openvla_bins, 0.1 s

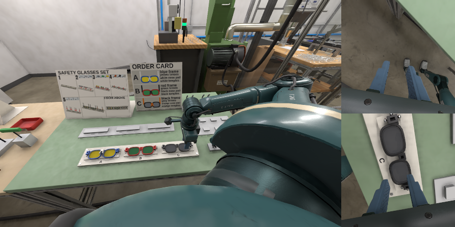R 71 137 534, -2 74 67, -10 -67 74, 33. L -525 264 296, 0 74 67, 82 -38 42, 32. Base. Head -40 42. Camera 526, 0 -74 -67

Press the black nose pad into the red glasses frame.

146 128 130 128 127 128 76 128 128 128 128 128 128 75 128 128 128 128 128
